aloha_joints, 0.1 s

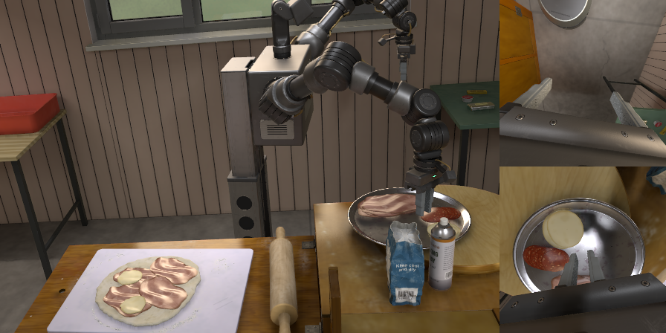R joints -41 138 4 82 -48 39 -20, 502 -591 201, -2 -2 -100, -68 -74 3, 19. L joints 139 36 -125 110 -75 35 157, 478 297 308, 0 0 -100, 0 100 0, 110. Torso joints 767. Base. Camera 378 -1934 978, -22 88 -43, 98 20 -9
[2.426, 0.628, -2.174, 1.926, -1.301, 0.606, 2.743, 1.00, -0.717, 2.401, 0.073, 1.433, -0.838, 0.687, -0.346, 0.17, 0.767, 0.000, 0.000, 0.000]

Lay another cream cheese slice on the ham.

[2.426, 0.627, -2.173, 1.925, -1.301, 0.607, 2.743, 1.00, -0.887, 2.490, 0.140, 1.281, -0.797, 0.736, -0.300, 0.17, 0.767, 0.000, 0.000, 0.000]
